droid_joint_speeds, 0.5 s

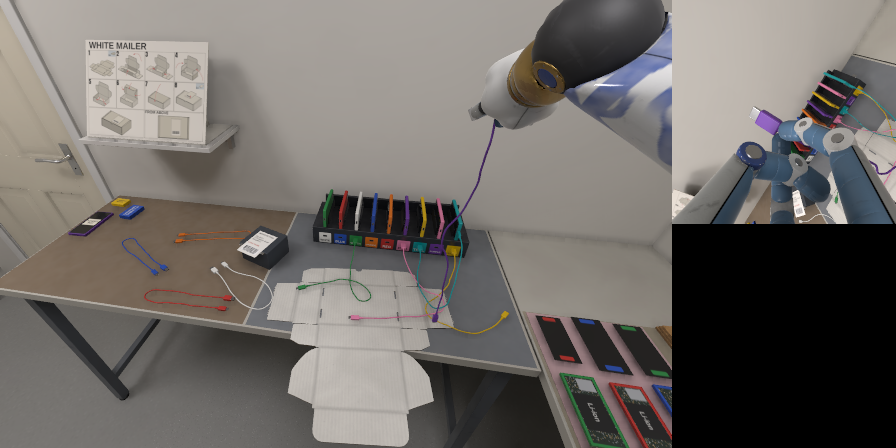R joints 80 36 134 89 103 -72 49, 542 0 591, 90 -9 -42, -42 4 -91, 10, tips 0 28 101, 6 0 143, -6 0 143. Torso joints 532. Base. Camera 25 166 721, 79 13 -60, 17 -99 0

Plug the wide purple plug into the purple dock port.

[0.01, -0.01, 0.02, 0.01, 0.00, -0.01, 0.01, 1.00, 0.000, 0.000, 0.000, 0.000, 0.000, 0.000, 0.000, 0.000, 0.000, 0.000, 0.098, -0.114, -0.004]
